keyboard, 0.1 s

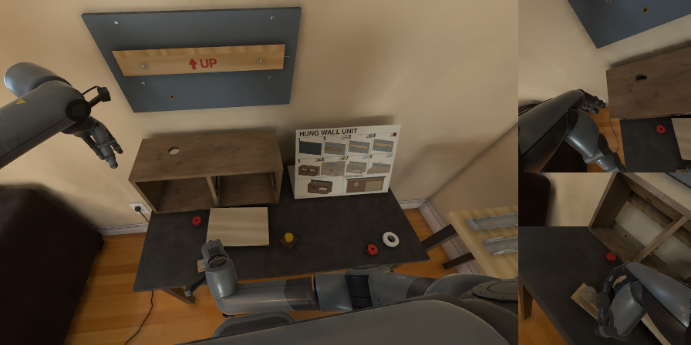R -165 781 223, -8 100 0, -36 -3 93, 12, tips 17 25 108, 26 64 109, 6 44 68, -13 41 61. L -398 433 397, 25 91 -33, 50 -41 -76, 96, tips 17 13 122, 29 -106 123, 6 -107 125, -18 -107 121. Base. Head -9 52. Camera 810, 0 78 62, 100 0 0

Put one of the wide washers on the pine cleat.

R> r13 w1 x12
